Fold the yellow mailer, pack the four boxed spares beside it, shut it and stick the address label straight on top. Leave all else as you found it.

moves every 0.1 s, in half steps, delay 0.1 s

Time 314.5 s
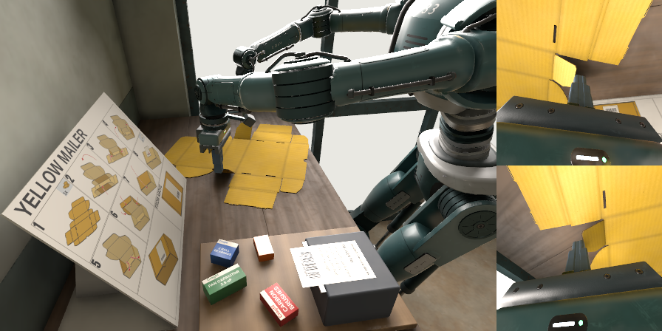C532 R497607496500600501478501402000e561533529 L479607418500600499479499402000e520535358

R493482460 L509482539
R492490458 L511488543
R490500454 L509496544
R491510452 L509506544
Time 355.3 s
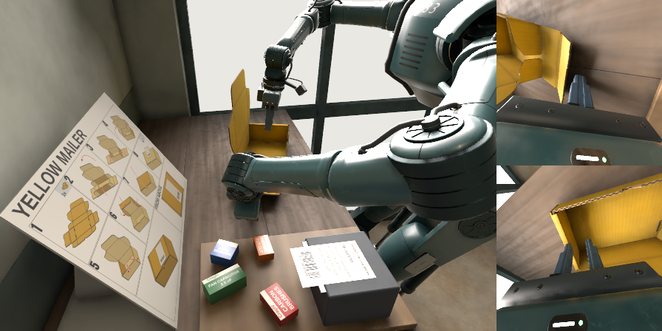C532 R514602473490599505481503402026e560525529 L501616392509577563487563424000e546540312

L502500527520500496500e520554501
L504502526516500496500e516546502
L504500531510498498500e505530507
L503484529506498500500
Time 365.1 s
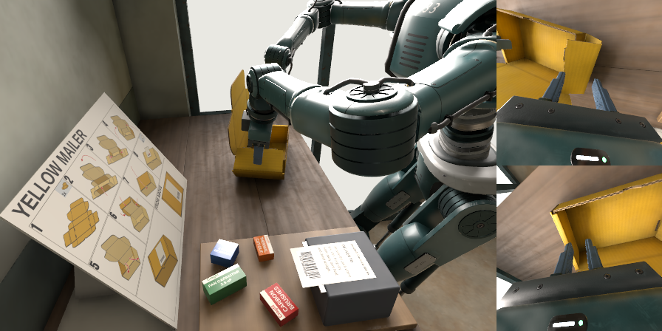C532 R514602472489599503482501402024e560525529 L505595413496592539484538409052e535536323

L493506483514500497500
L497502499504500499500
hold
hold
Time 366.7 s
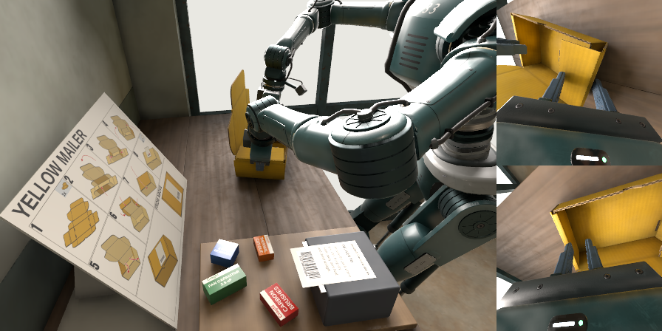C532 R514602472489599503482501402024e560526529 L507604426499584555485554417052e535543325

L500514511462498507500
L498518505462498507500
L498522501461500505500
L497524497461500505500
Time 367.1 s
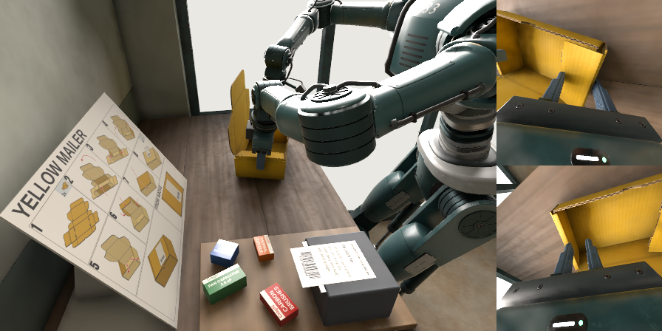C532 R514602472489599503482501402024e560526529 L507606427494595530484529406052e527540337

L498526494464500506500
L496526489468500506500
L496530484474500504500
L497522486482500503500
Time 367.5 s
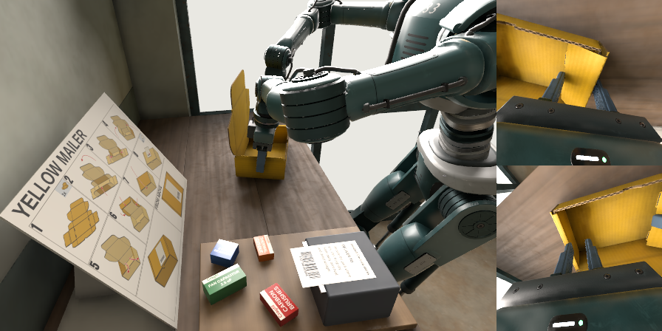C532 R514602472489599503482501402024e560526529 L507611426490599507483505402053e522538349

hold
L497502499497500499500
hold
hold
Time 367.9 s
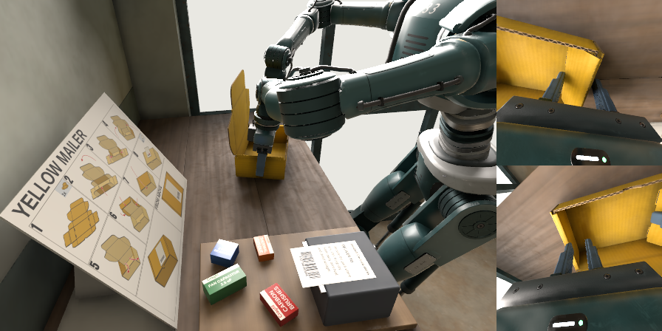C532 R514602472489599503482501402024e560526529 L507612425489599501483500401052e521539352

hold
L499506496500500500460
L498512494500500500460
L497514493500500500460
L498510494500500500460
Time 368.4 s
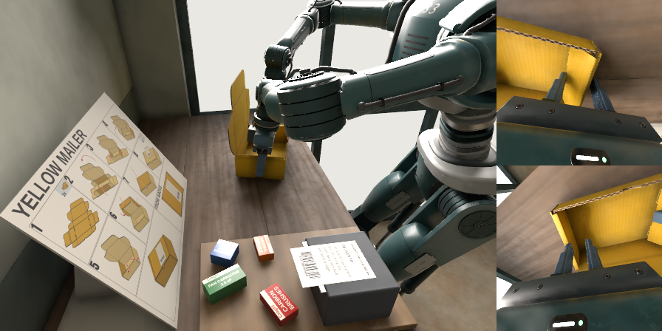C532 R514602472489599503482501402024e560526529 L507613424489599502483500401042e521539351

hold
hold
L499498496
L497494497
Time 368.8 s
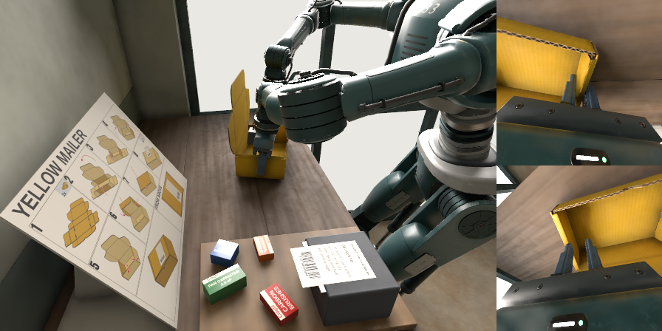C532 R514602472489599503482501402024e560526529 L507614424489599502483500401010e522540351

L497490499
L497490499
hold
L497494499
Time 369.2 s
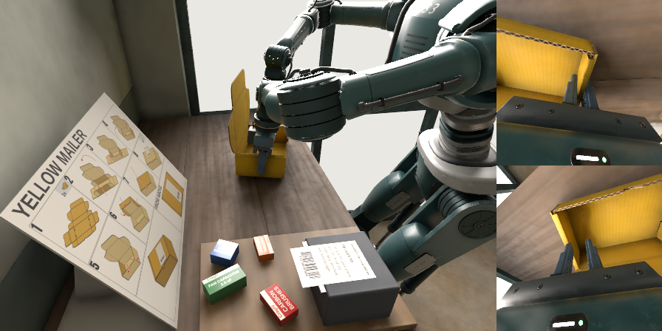C532 R514602472489599503482501402024e560526529 L507613424489599500483498401009e521539351

hold
hold
hold
L497504499
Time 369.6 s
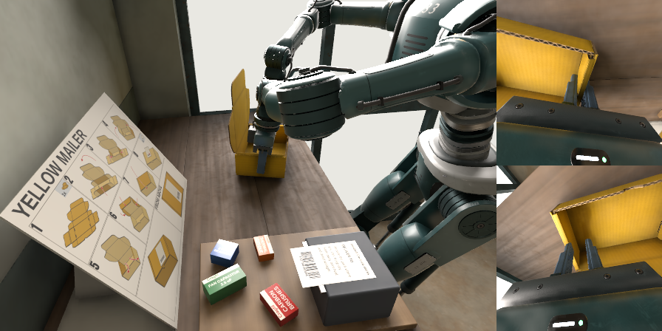C532 R514602472490599503482501402024e560526529 L507613424489599499483498401008e521539352

L497512499
L497520499
L497522499
L497528499
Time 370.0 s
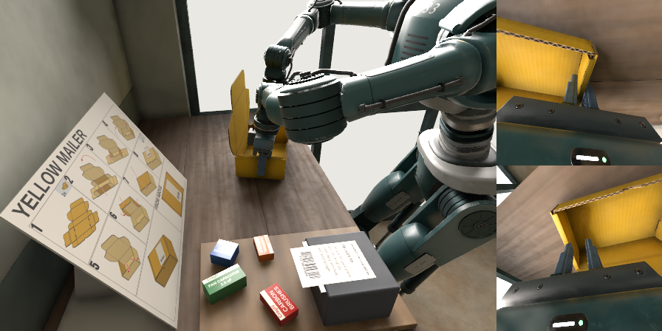C532 R514602472489599503482501402024e560526529 L507615423489599501483500401008e522540351

L497536499
hold
hold
hold
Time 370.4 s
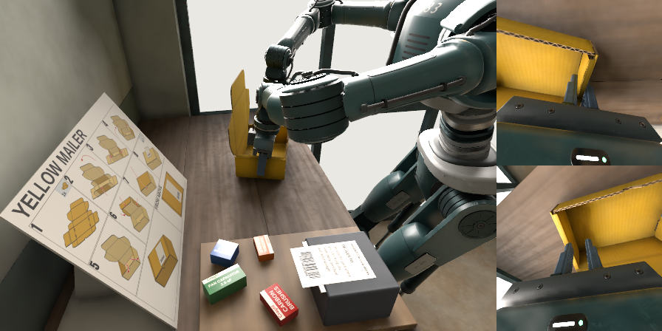C532 R514602472488599503482501402024e560526529 L507615423489599501483500401008e522540351

L497538499499500498505
hold
L500536500499500498505
L500528500
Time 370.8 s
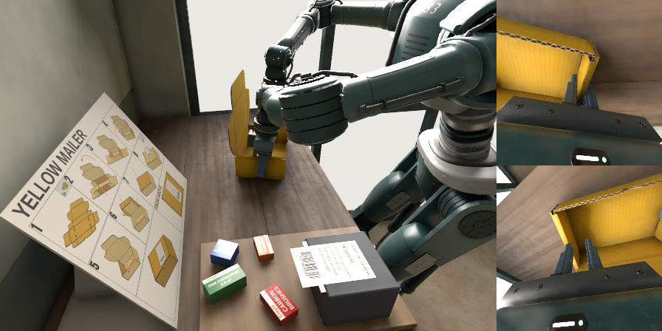C532 R514602472489599503482501402024e560526529 L506616423489599501484499401009e522541351

L500522500501502497500
hold
hold
L500516500499500498510
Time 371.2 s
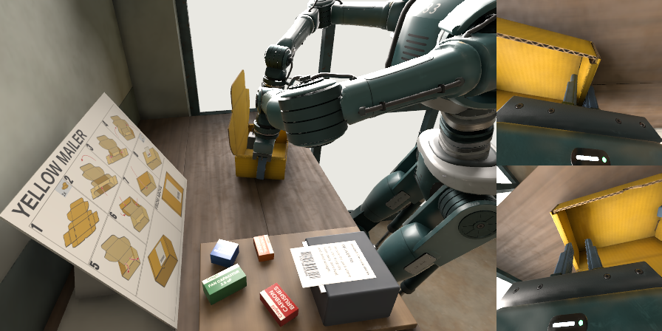C532 R514602472489599503482501402024e560526529 L506617423489599502483500401009e522541351

L500514500499500498509
L502510506
L502508506
hold
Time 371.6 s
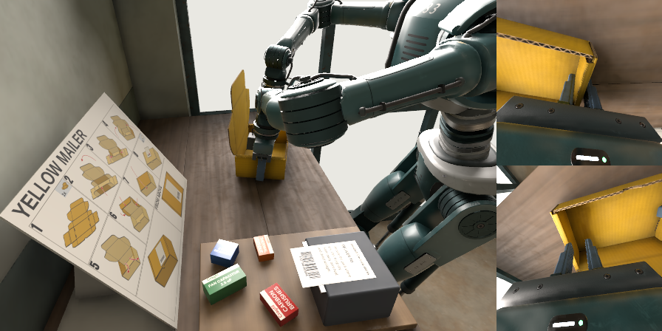C532 R514602472489599503482501402024e560526529 L506617423489599501483499401017e522541351

hold
hold
L501502502501500497507
L501494504
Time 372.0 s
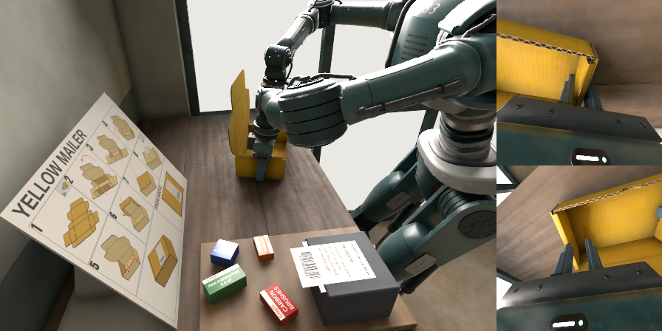C532 R514602472489599503482501402024e560526529 L506618423489599501483499401018e522541351

L500484506500500500500
L499478509
L499482507
L498490505
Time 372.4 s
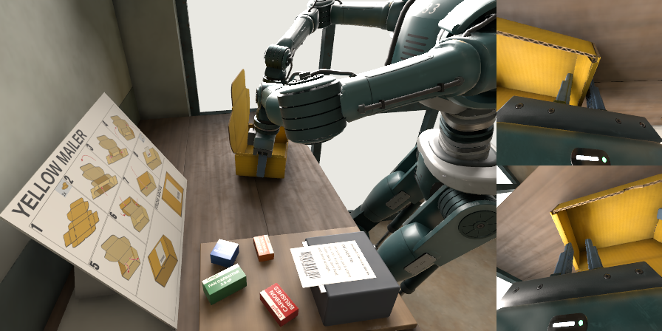C532 R514602472489599503482501402024e560526529 L507614424489599502483500401025e522540351

hold
L498500501
hold
hold
L483502500503500523495
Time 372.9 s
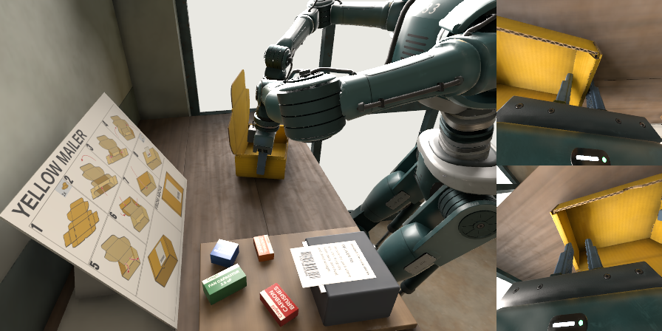C532 R514602472489599503482501402024e560526529 L507613425489599502483500401025e521539352

L467500503507500545500
L461496505510500556500
L462496507510500556500
L464496506510500556500
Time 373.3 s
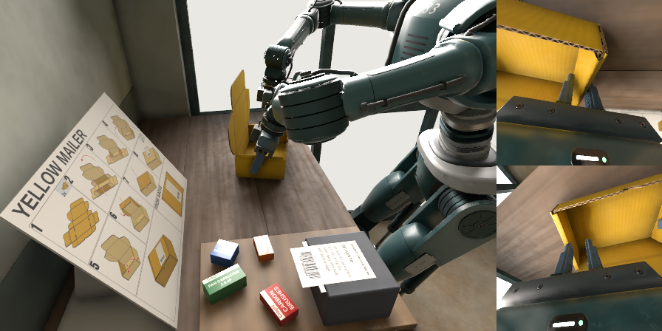C532 R514602472489599503482501402024e560526529 L501612425460591506483500401020e522539350

L465494505507500551500
L477494503505500535500
L488498503502500516500
hold
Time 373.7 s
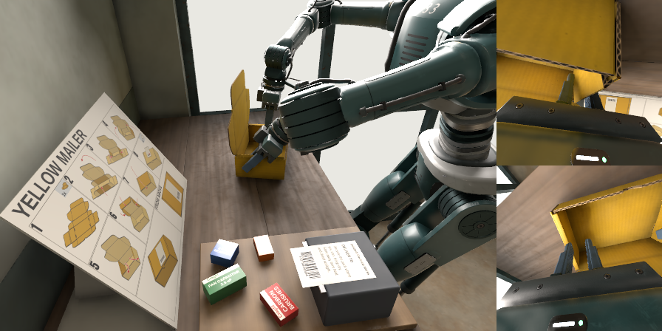C532 R514602472489599503482501402024e560526529 L496611426435575511483500401020e522543351

hold
L498502501500500500500
hold
L498502501500500500497
L497502499
L497502497500500500497
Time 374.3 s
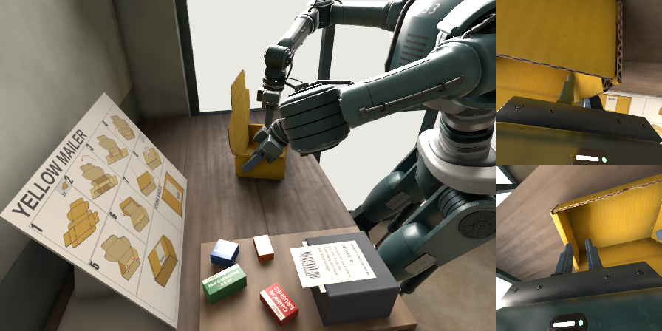C532 R514602472489599503482501402024e560526529 L496611426434574511483500401017e522543351

L497502497500500500497
hold
L497502497497500499497
hold
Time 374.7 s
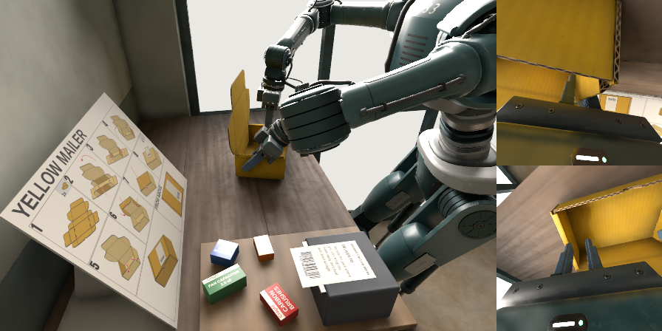C532 R514602472489599503482501402024e560526529 L496611426434574512483500401013e523543350

L497504497500500500497
L497506497
L497510497498500501497
L497516497
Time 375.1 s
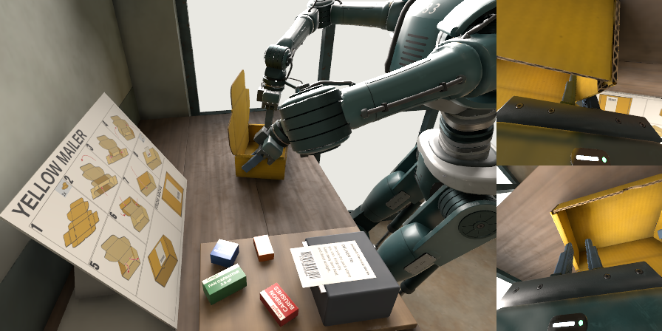C532 R514602472489599503482501402024e560526529 L496611426434574512483501402011e523543350

L497522499
L497528499499498498497
L497530499
L498534501499500496500
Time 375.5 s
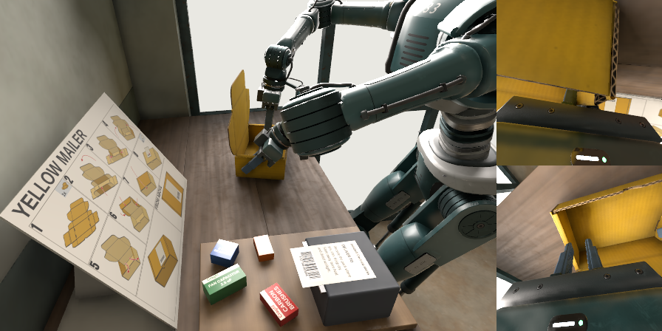C532 R514602472489599503482501402024e560526529 L496613425433573511484500401009e523544350

hold
hold
hold
hold
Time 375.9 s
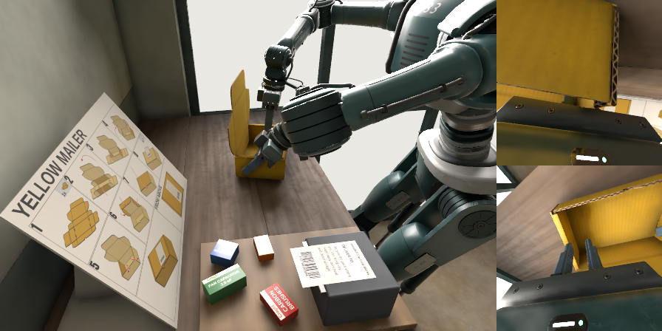C532 R514602472489599503482501402024e560526529 L496614425434574511483500401009e523545351

L498526501
hold
hold
hold
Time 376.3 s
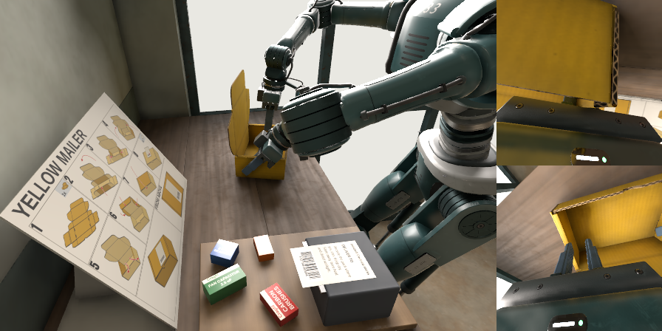C532 R514602472489599503482501402024e560526529 L496614425434574511484500401009e523545351

hold
L498528501500502500517
L498532501
hold
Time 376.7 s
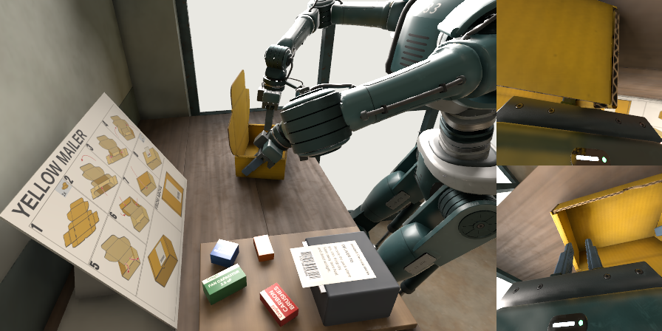C532 R514602472489599503482501402024e560526529 L496614425434575511483500401016e523545351

L497526499
L496514501
L496500501
L495486504e496488506
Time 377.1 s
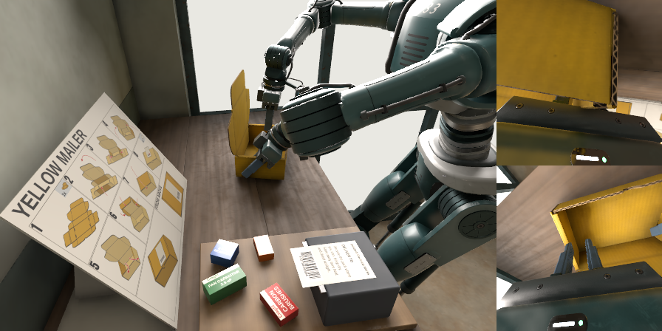C532 R514602472489599503482501402024e560526529 L496615426436576511483500401026e523545350

L496474506
L499476507
L499488503
hold
